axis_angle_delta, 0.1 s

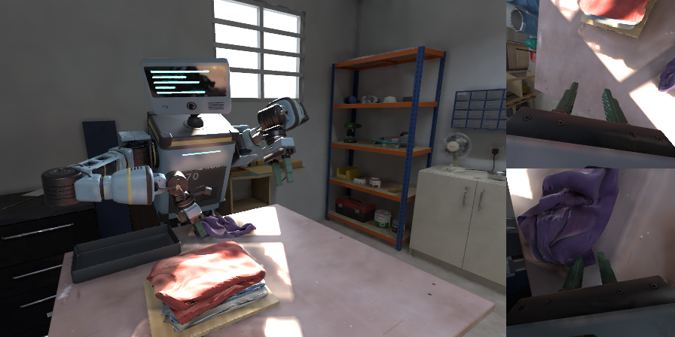R 372 -105 907, -1 35 -94, 100 3 0, 27. L 598 95 1116, 41 -7 -91, -91 -1 -41, 45. Base. Camera 1205 -397 1330, -83 52 -22, 53 85 -2

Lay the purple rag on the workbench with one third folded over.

right position: 0.0 0.4 -1.1; rotation: 0.36 0.04 -0.93 0.2
left position: 0.0 0.0 0.0
base: 0.0 0.0 0.0
